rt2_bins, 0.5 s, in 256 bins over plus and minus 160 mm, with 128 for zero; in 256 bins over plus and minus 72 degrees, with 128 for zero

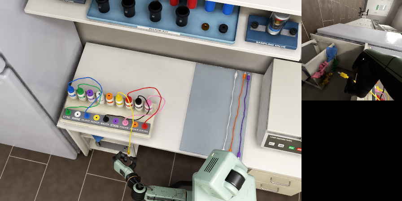R 312 401 686, 87 -16 -47, 19 98 1, 18, tips 22 30 129, 23 82 130, 8 53 90, -14 48 80. Base. Camera -177 210 2530, 41 4 -91, 6 -100 -2

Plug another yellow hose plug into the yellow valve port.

0 142 126 111 130 128 128 215 128 128 128 128 128 128 128 128 128 128 128 128 128 128 128
